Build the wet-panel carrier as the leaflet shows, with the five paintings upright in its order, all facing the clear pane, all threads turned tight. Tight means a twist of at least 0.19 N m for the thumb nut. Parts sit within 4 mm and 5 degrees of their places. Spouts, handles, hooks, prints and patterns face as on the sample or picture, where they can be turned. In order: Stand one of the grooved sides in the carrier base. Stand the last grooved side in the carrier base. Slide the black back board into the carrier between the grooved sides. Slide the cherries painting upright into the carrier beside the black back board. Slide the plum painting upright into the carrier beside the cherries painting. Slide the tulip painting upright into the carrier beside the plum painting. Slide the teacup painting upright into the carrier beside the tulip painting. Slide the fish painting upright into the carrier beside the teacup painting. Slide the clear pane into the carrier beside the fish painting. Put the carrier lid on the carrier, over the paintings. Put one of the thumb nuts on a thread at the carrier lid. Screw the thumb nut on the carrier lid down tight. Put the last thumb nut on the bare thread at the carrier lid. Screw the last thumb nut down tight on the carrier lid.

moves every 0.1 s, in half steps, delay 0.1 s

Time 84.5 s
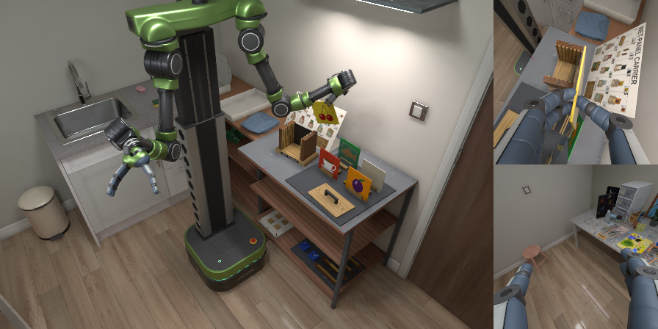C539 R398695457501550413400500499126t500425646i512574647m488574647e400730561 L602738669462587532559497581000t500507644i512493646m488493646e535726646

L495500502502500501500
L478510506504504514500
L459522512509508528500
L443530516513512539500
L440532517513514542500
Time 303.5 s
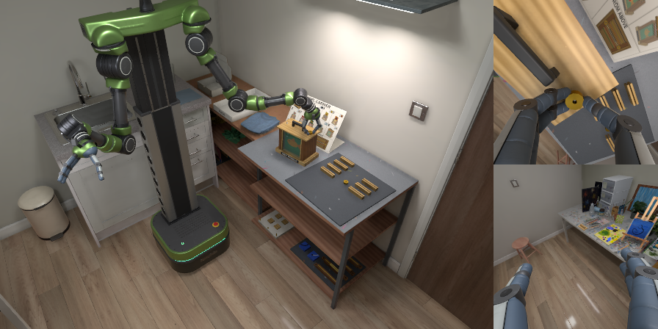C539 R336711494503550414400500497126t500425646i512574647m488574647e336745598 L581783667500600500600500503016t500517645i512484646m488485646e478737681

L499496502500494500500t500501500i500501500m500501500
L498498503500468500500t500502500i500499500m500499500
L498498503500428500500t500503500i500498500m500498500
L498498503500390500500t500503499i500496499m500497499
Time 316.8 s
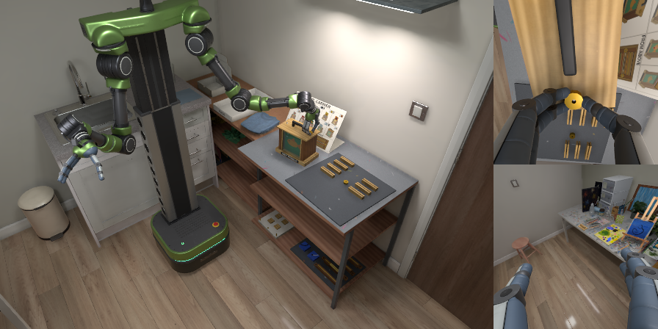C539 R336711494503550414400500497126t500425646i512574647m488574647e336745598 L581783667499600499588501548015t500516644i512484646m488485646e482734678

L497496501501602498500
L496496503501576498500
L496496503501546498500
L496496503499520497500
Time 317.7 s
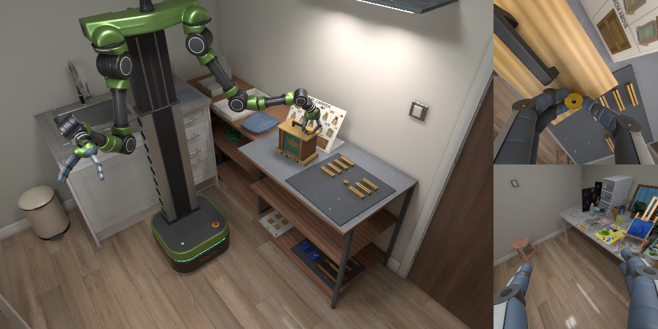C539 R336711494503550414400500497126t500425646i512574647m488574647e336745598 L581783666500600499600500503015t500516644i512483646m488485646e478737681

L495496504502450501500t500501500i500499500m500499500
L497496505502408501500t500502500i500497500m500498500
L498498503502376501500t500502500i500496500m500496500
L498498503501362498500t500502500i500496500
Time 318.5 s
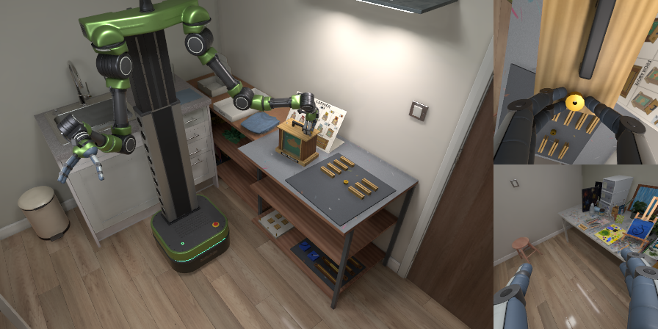C539 R336711494503550414400500497126t500425646i512574647m488574647e336745598 L580783667499600499551502586025t500521645i512479646m488480647e488730675

L498496503503398499500i500499501m500498500
Li500499501
L496496503502478501500t500501500m500499500
hold
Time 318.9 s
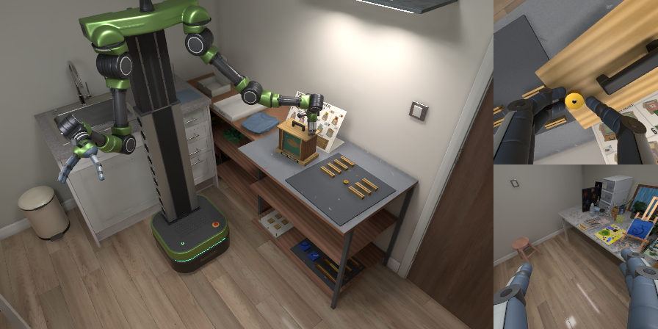C539 R336711494503550414400500497126t500425646i512574647m488574647e336745598 L580783667500600500490500600029t500523645i512477647m488477647e499720672

hold
hold
hold
hold
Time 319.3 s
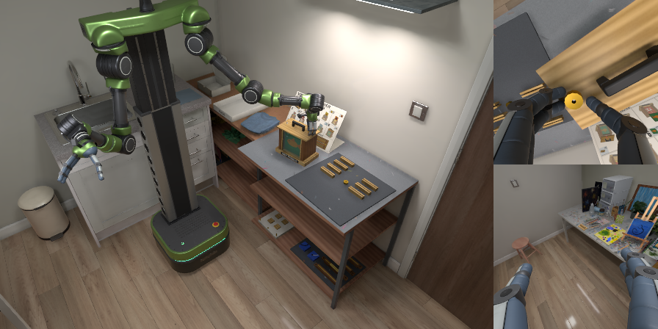C539 R336711494503550414400500497126t500425646i512574647m488574647e336745598 L580783667500600500489500599030t500524645i512477647m488477647e499720672

hold
Lt500496500i500505500m500505500
L498498499500502500500
Lt500496500i500506500m500505500
L498498499500504500500t500496500i500506500m500506500
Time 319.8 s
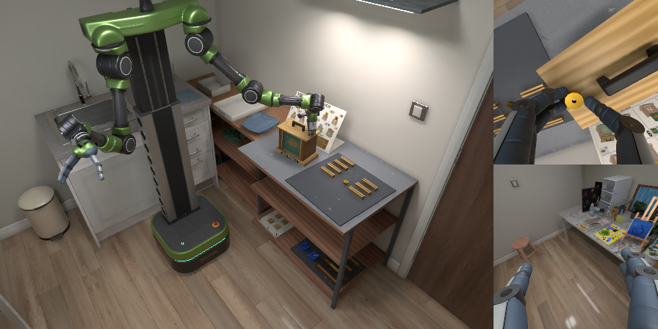C539 R336711494503550414400500497126t500425646i512574647m488574647e336745598 L580783667500600500489500599023t500521645i512481647m488481647e499720672

L499498502500508500500t500496500i500506500m500506500
L499498502498514499500t500495498i500505498m500504498
L498500503500522500500t500483492i500514494m500513494
L498500503500530500500t500472485i500523489m500521490
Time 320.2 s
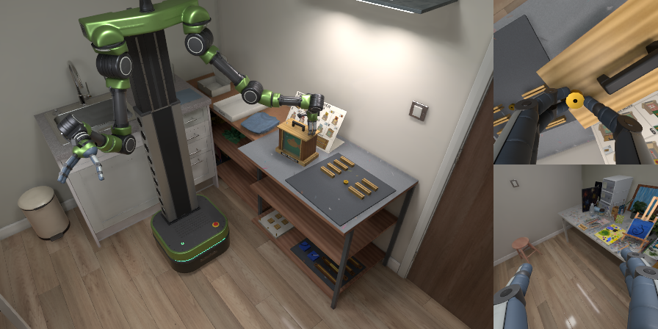C539 R336711494503550414400500497126t500425646i512574647m488574647e336745598 L580783667500600500496500600017t500518645i512484647m488484646e498721672

L499498502500542500500t500470483i500525488m500524489
L497496501500550500500i500526487m500524489
L497496501501542498500
hold
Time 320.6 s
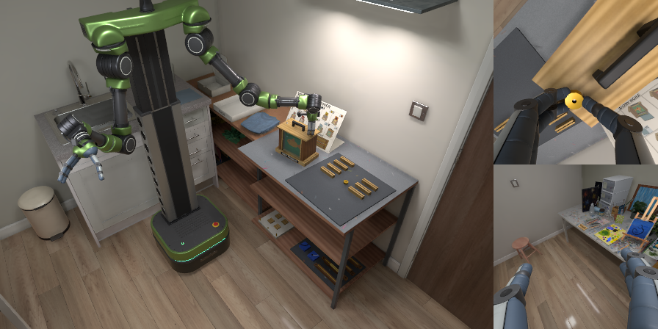C539 R336711494503550414400500497126t500425646i512574647m488574647e336745598 L581783667499600500519500598015t500517644i512484647m488485646e494724673

hold
hold
hold
L497496501500514500500
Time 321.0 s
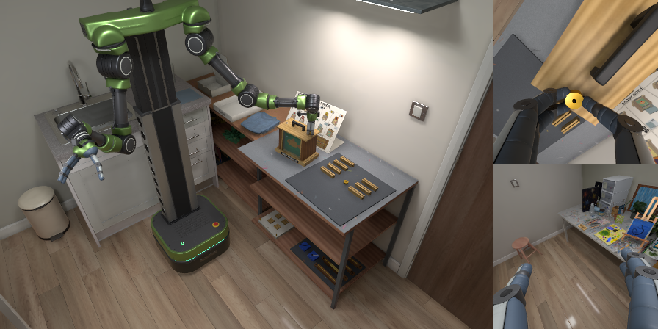C539 R336711494503550414400500497126t500425646i512574647m488574647e336745598 L581783667500600500523500597016t500517644i512483647m488485646e493725673

L497496501500528500500
L497496501500538500500
L495496502500540500500t500471485i500528487m500522490
L494496503500530500500t500472485i500529486m500520490
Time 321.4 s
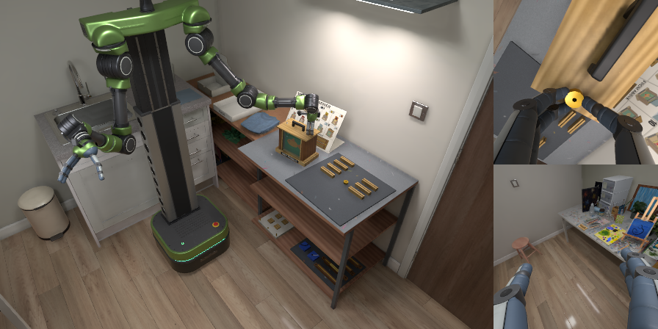C539 R336711494503550414400500497126t500425646i512574647m488574647e336745598 L581783667500600500538500592014t500516643i512482647m488488645e491727673

hold
hold
hold
hold
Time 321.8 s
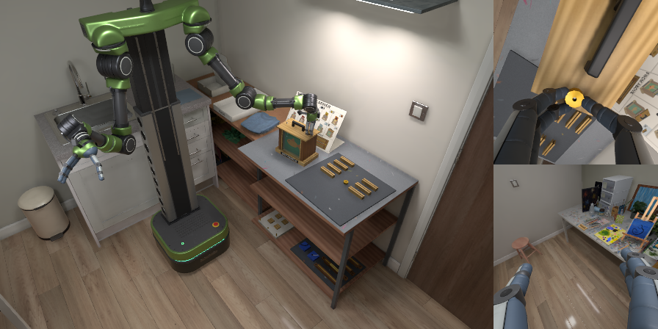C539 R336711494503550414400500497126t500425646i512574647m488574647e336745598 L581783666500600499544501590014t500516643i512482647m488488645e489728674

Li500531485m500518491
L495496504501508498500
L495496504501520498500
L495496504500532500500
L494496506500538500500
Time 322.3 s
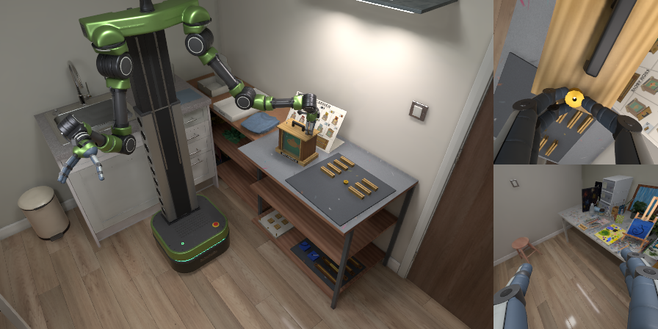C539 R336711494503550414400500497126t500425646i512574647m488574647e336745598 L581783666500600499549500587014t500516643i512482647m488488645e489729674

L496496507500534500500
hold
L496498507503512499500
Lt500474487i500533484
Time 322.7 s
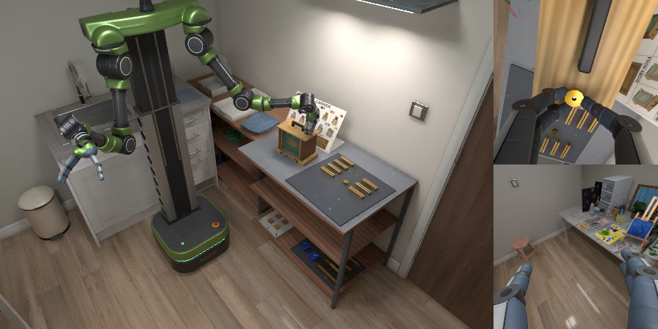C539 R336711494503550414400500497126t500425646i512574647m488574647e336745598 L581783666500600499562501578013t500515643i512481647m488489645e486731675

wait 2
Lt500480491i500526489m500513494
Lt500493497i500509497m500504498
L495496509500502500500t500501500i500499500m500499500
Lt500502500i500498500m500498500
L496498507t500503500i500498500m500498500
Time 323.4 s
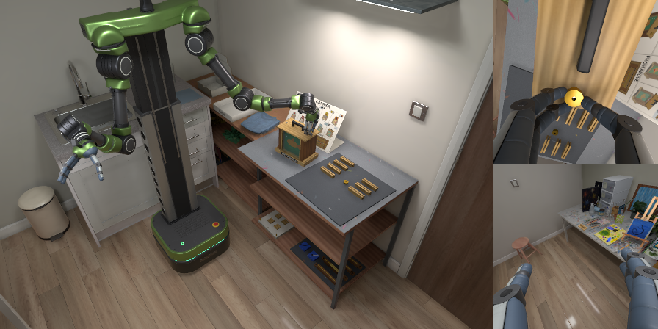C539 R336711494503550414400500497126t500425646i512574647m488574647e336745598 L581783666500600500563500577018t500517644i512478647m488486646e486731675

Lt500504500i500498500m500498499
Lt500506501i500497499m500491500
Lt500506502i500498499m500490500
Li500500499m500490500
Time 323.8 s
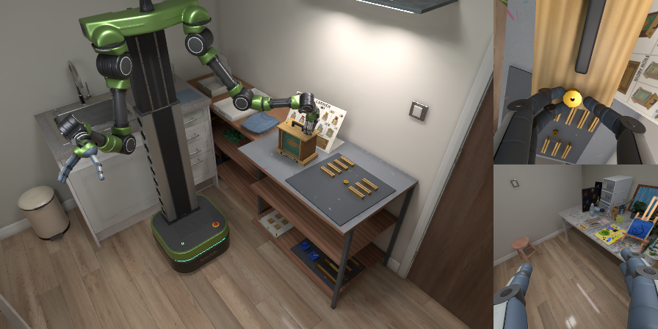C539 R336711494503550414400500497126t500425646i512574647m488574647e336745598 L581783667500600500564500577025t500521644i512475647m488482646e486731675

Lt500503501m500496500
L499498502m500500501
L499488502
L497474501m500502500
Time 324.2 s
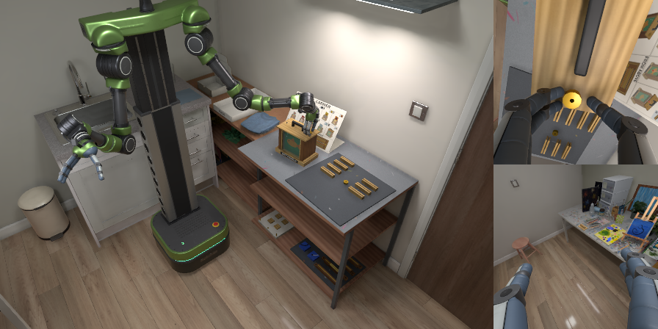C539 R336711494503550414400500497126t500425646i512574647m488574647e336745598 L581783667500600500564500577034t500525645i512475647m488474647e486731675

L497456501
L497444501
L499444502
L499454502
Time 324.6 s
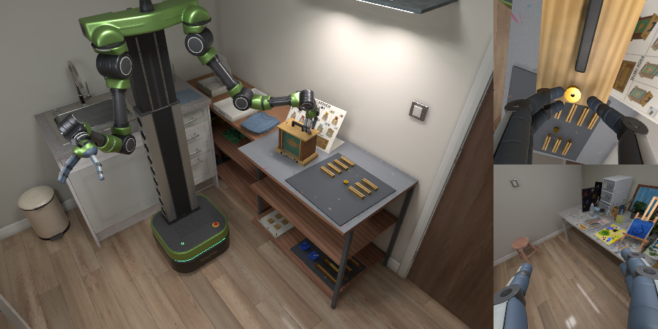C539 R336711494503550414400500497126t500425646i512574647m488574647e336745598 L581776667500600500564500577033t500525645i512475647m488475646e486731675

L499470502
hold
hold
hold
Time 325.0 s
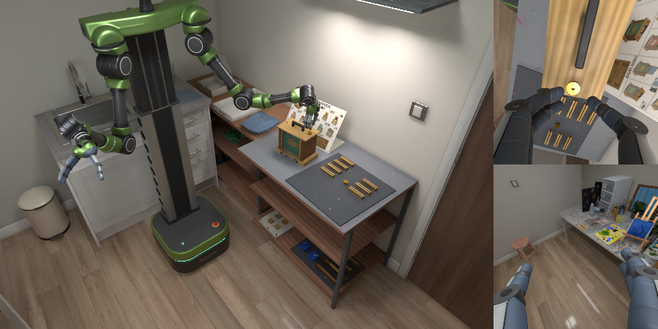C539 R336711494503550414400500497126t500425646i512574647m488574647e336745598 L581772667500600500564500577033t500525645i512475647m488475646e487730675

L497498501
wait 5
L499482502t500503500i500498500m500497500
L497466501
L497450498500506500500t500503500i500498500
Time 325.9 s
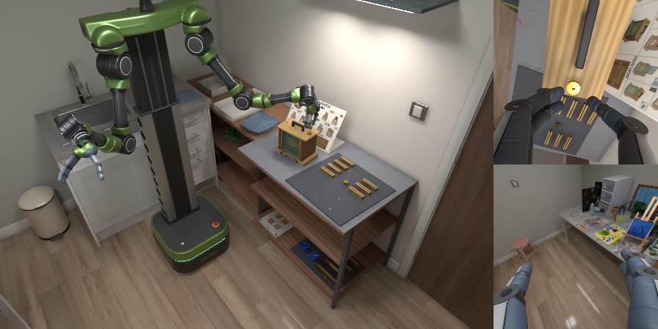C539 R336711494503550414400500497126t500425646i512574647m488574647e336745598 L581771667500600500564500577034t500526645i512475647m488475646e487730675

L493450496500512500500
L488464489500522500500
L485482482500532500500
L481498476500542500500
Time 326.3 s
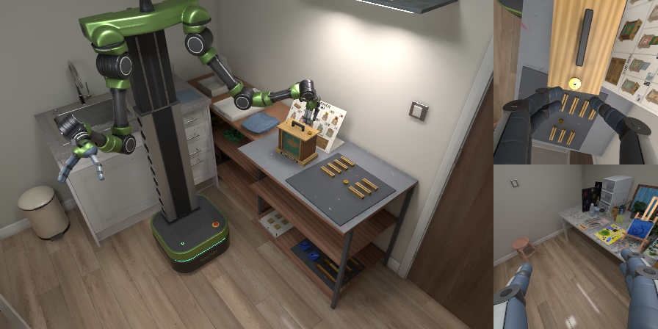C539 R336711494503550414400500497126t500425646i512574647m488574647e336745598 L580764666500600500568500574039t500529645i512473647m488473646e487730675

L481504473500546500500
L481506473500548500500
L480506475500548500500
L480506475500548500500
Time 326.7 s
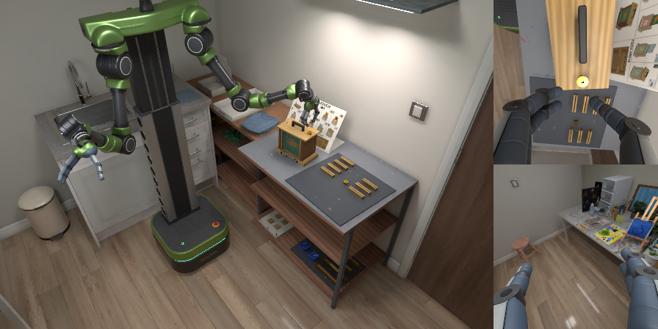C539 R336711494503550414400500497126t500425646i512574647m488574647e336745598 L577764662500600500583500555039t500529645i512473647m488473646e483733675

L478508474500548500500
L481506473498548499500
L481506473498546499500
L483506477498538499500
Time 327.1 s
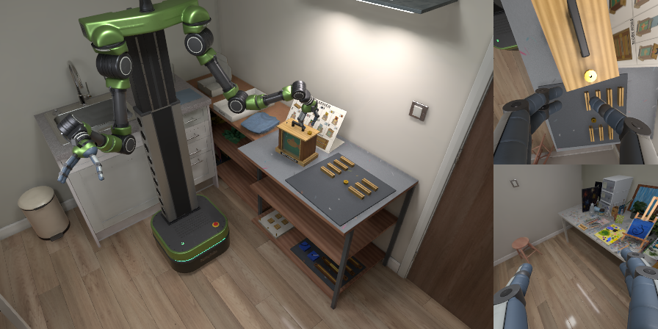C539 R336711494503550414400500497126t500425646i512574647m488574647e336745598 L574766657500600500596500528039t500529645i512473647m488473646e478736676

L486504483500530500500
L491502491500518500500
L495500497
hold
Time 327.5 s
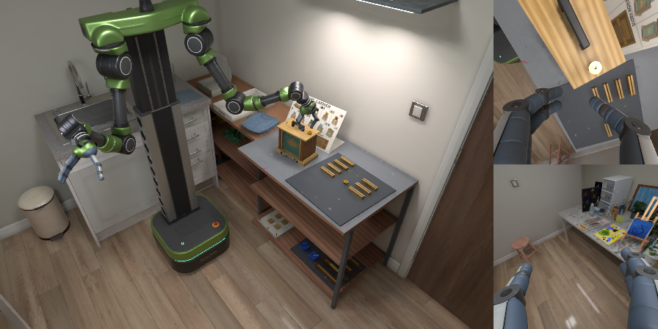C539 R336711494503550414400500497126t500425646i512574647m488574647e336745598 L572766654500600500599500512039t500529645i512473647m488473646e476737676

hold
hold
B502501500
B508502500
B518504500
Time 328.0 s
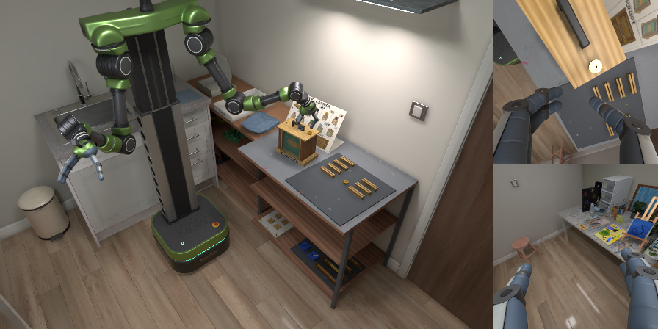C539 R336711494503550413400500497126t500425646i512574647m488574647e337745597 L572766654500600500599500512039t500529645i512473647m488473646e477737675

B528506500
B536508500
B543510500
B549512500
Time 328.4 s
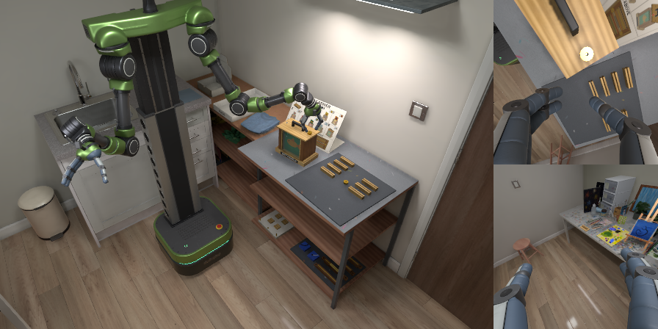C539 R345710485503550413400500497126t500425646i512574647m488574647e348745587 L581766646500600500599500512039t500529645i512473647m488473646e488737666

B553513500
B555513500
B556513500
B555512500
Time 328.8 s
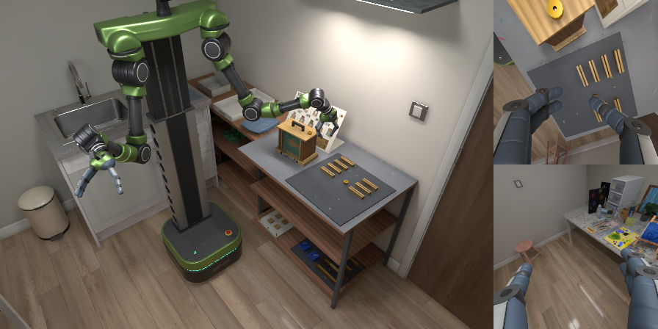C539 R364711470503550414400500497126t500425646i512574647m488574647e366745572 L600767630500600500599500512039t500529645i512473647m488473646e506737650

B552512501
B547511501
B542510500
B535508500
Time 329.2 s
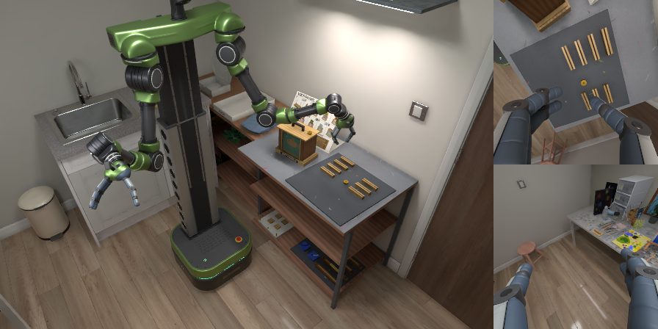C539 R382711455503550414400500497126t500425646i512574647m488574647e382745559 L617767616500600500599500512039t500529645i512473647m488473646e522738637

B527506500
B518504500
hold
hold
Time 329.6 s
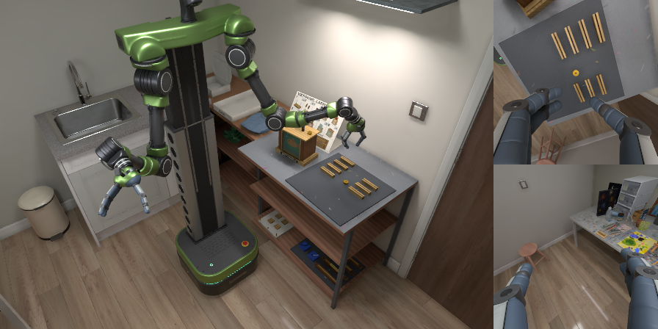C539 R389711449503550414400500497126t500425646i512574647m488574647e389745554 L625767610500600500599500512039t500529645i512473647m488473646e528738632

hold
hold
hold
hold
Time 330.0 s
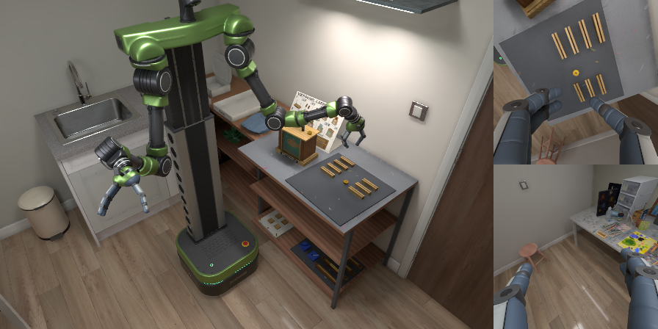C539 R388710450503550413400500497126t500425646i512574647m488574647e389745553 L624766610500600500599500512039t500529645i512473647m488473646e528737632

hold
hold
hold
hold
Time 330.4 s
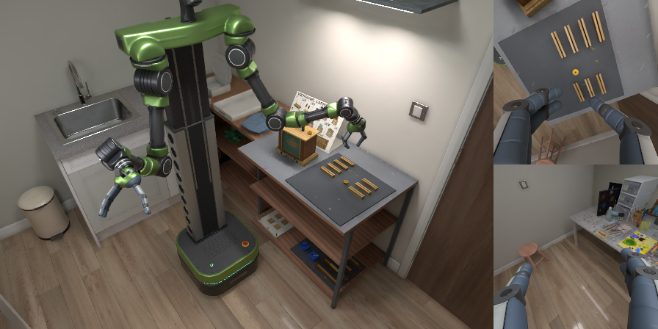C539 R389711449503550414400500497126t500425646i512574647m488574647e389745553 L625767609500600500599500512039t500529645i512473647m488473646e529737632

hold
hold
hold
hold
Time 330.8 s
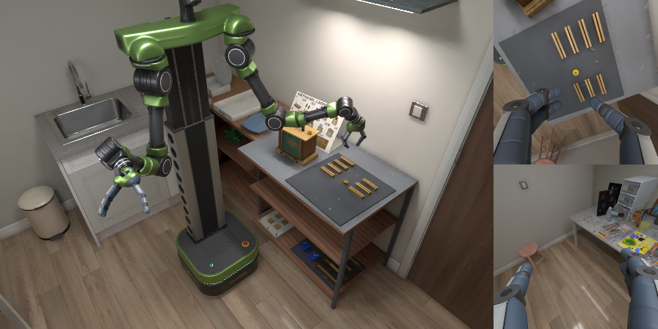C539 R389711449503550414400500497126t500425646i512574647m488574647e389745553 L625767610500600500599500512039t500529645i512473647m488473646e529737632

R499502502 L499502502
R498514503e500514500 L498514503e500514500
R496532503e500532500 L498532503e500532500
R496550503e502548501 L496548503e500548500
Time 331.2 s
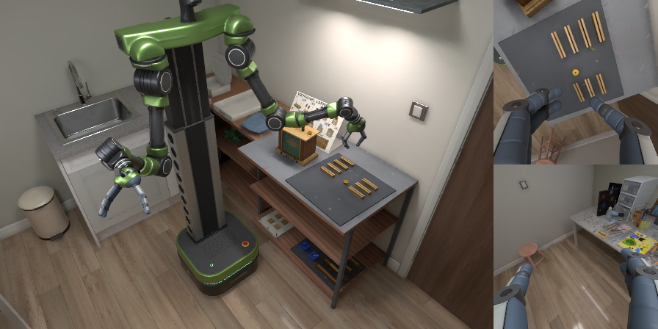C539 R389712449503550414400500497126t500425646i512574647m488574647e389747554 L625768610500600500599500512039t500529645i512473647m488473646e528739632

R497556501e502554501 L497556501e501554498
R499552502e501554498 L498552499e501554498
R499538502e498544495 L500540500e503544499
L499520502
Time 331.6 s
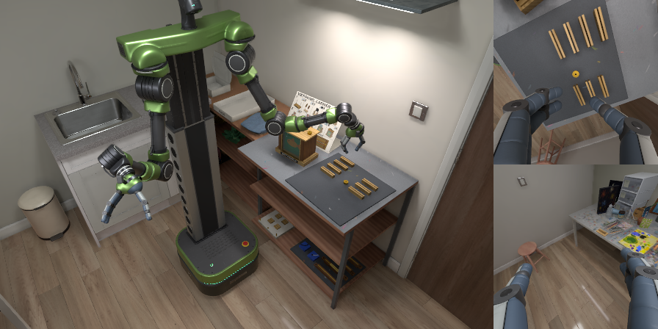C539 R389721449503550414400500497126t500425646i512574647m488574647e389755554 L625777610500600500599500512039t500529645i512473647m488473646e528748632

hold
hold
hold
hold
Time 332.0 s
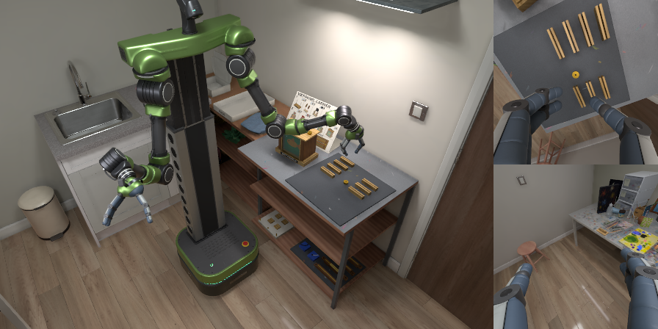C539 R389722449503550413400500497126t500425646i512574647m488574647e389757553 L625778610500600500599500512039t500529645i512473647m488473646e528749632

hold
L499514502
L500530500
L498558499
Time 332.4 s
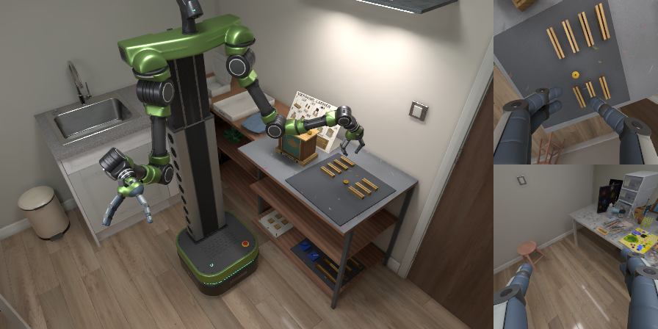C539 R389722449503550414400500497126t500425646i512574647m488574647e389757553 L625780610500600500599500512039t500529645i512473647m488473646e528749632

L498582499
L499604497
L499616497
L500620496
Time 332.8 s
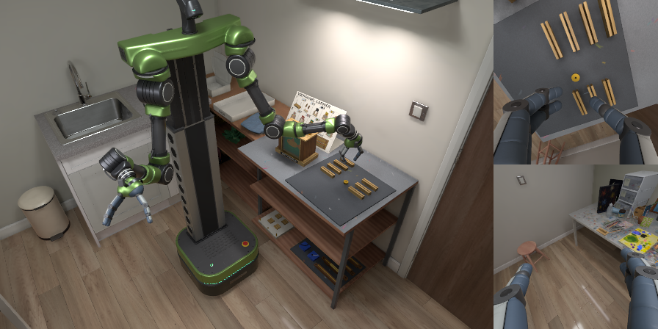C539 R389722449503550414400500497126t500425646i512574647m488574647e389757553 L625795609500600500599500512039t500529645i512473647m488473646e526751632

L500616496
L499602497
L498582499
L500562500
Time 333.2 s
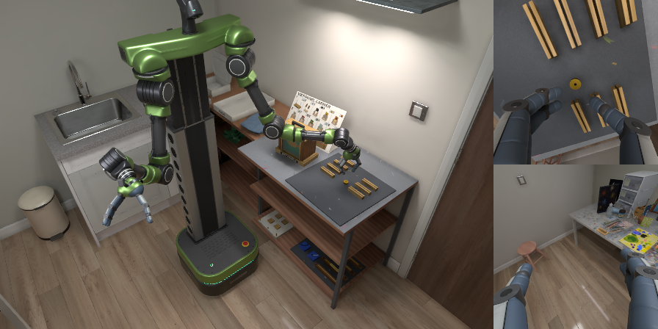C539 R389722449503550414400500497126t500425646i512574647m488574647e389757553 L625812608500600500599500512039t500529645i512473647m488473646e525751632

L499544502
L499526502
hold
L499504502
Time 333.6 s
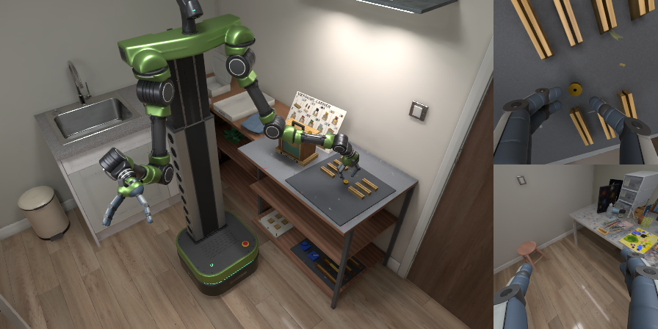C539 R389722449503550414400500497126t500425646i512574647m488574647e389757553 L625818608500600500599500512039t500529645i512473647m488473646e526750632

hold
hold
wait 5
L499510502
L500524500
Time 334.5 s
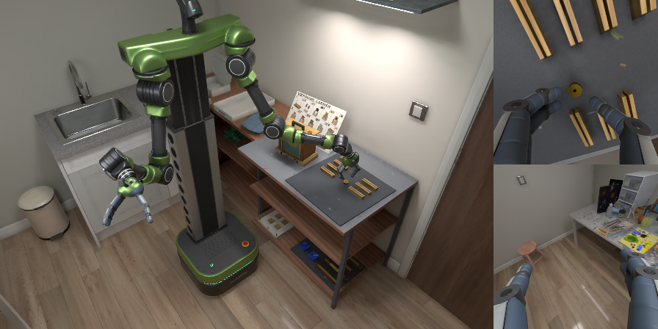C539 R389722449503550414400500497126t500425646i512574647m488574647e389757553 L625819608500600500599500512039t500529645i512473647m488473646e526750632

L500538500
L498544499
L497542501
L497536501
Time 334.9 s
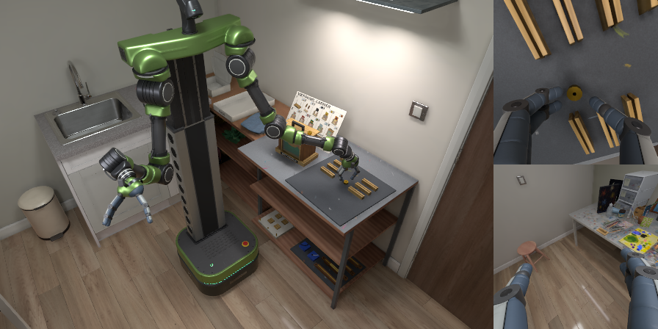C539 R389722449503550414400500497126t500425646i512574647m488574647e389757553 L625824608500600500599500512039t500529645i512473647m488473646e528750631

L497524501
L499512502
hold
hold
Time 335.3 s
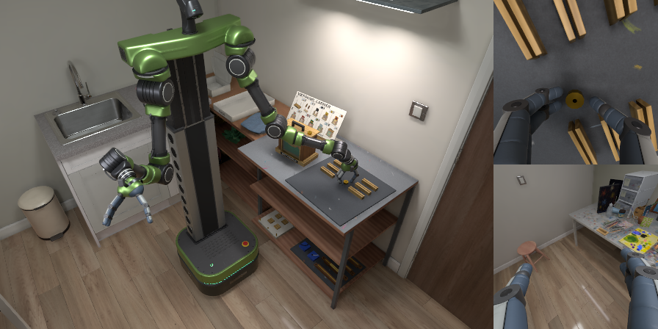C539 R389722449503550414400500497126t500425646i512574647m488574647e389757553 L625829608500600500599500512039t500529645i512473647m488473646e528749631

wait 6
Lt500495500i500505500m500505500
hold
Lt500495500i500505500
Lt500495500i500505500m500505500
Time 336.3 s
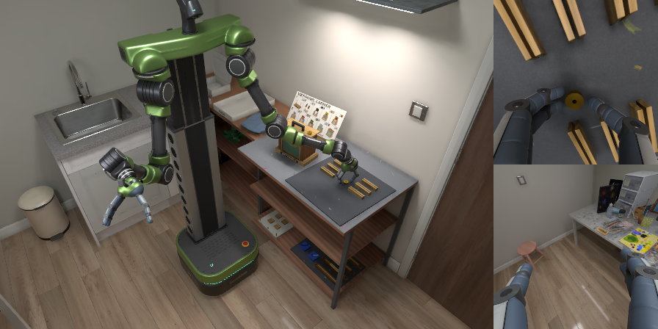C539 R389722449503550414400500497126t500425646i512574647m488574647e389757553 L625829608500600500599500512031t500525645i512477647m488476646e528749631

Lt500495500i500505500m500505500
Lt500495500i500505500
Lt500495500i500505500m500505500
Lt500495500i500505500m500505500
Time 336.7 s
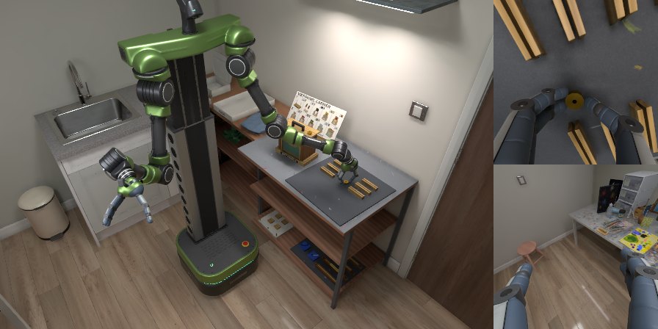C539 R389722449503550414400500497126t500425646i512574647m488574647e389757553 L625829608500600500599500512021t500520646i512482647m488481647e528749631

Lt500499500i500501500m500501500
Lt500492497i500506498m500505498
L499500502t500485493i500511495m500510495
Lt500480491i500515494m500514494
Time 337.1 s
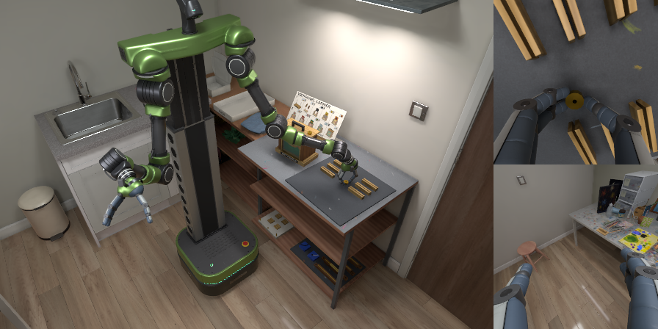C539 R389722449503550414400500497126t500425646i512574647m488574647e389757553 L625829608500600500599500512018t500518646i512483647m488482647e528749631

L502490501t500482492
L500472500i500515494m500514495
L495450497
L484434489
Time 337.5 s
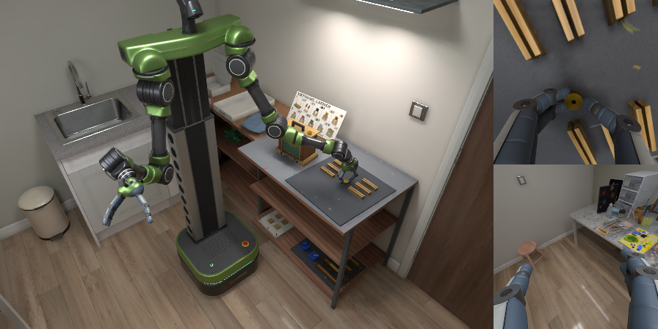C539 R389722449503550414400500497126t500425646i512574647m488574647e389757553 L626826608500600500599500512016t500516644i512483646m488483646e528750631

L465432469498502503500
L442440445499504506500
L422452422498504508500
L408460410500504509500
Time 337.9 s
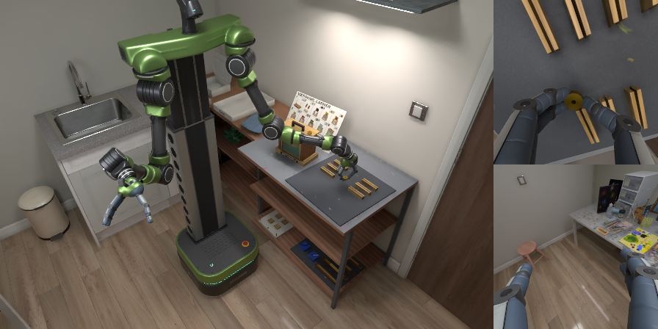C539 R389722449503550414400500497126t500425646i512574647m488574647e389757553 L620817603498600500599502511016t500516644i512483646m488483646e521752631

L401464406499504511500
L398464404499504511500
L396466408
L396466408498504508500
